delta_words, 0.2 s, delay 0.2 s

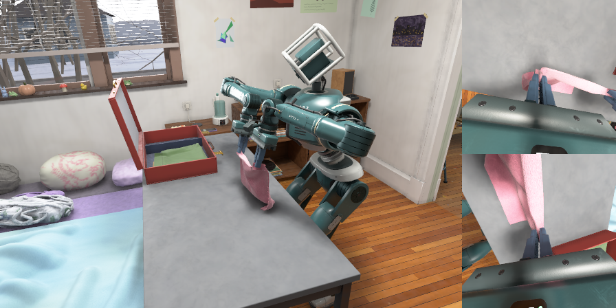R 20 491 1150, -24 96 -15, -91 -28 -30, 5. L 74 468 969, -27 96 -9, -32 -1 95, 4. Base. Camera 666, -2 40 92, 100 5 0

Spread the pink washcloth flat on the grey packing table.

R right 45 up 40 away 29 tipaway 1 cw 2 tipleft 5 open 2 L right 45 up 40 away 29 tipnear 2 cw 2 tipleft 4 close 4
